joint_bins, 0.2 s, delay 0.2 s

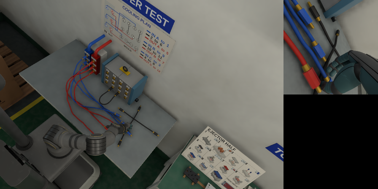R joints 76 52 45 124 24 -25 -86, 439 -208 15, 3 -27 -96, 100 0 4, 23, tips 13 22 104, 18 57 105, 4 57 105. Torso joints 575. Base. Camera -76 -409 1392, 50 19 -84, 61 -77 19

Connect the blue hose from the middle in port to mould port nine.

128 128 128 128 128 128 128 76 128 128 128 128 128 128 128 128 128 128 128 128 128
